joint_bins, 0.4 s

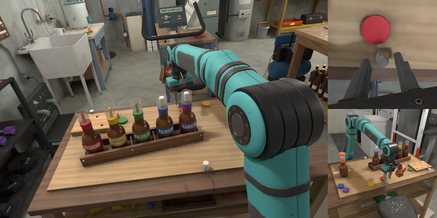R joints -22 17 84 0 79 -6, 772 293 48, 0 0 -100, -48 88 0, 35. Camera -32 201 553, 81 18 -56, 15 -98 -8

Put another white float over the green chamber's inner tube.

128 128 128 128 128 128 34
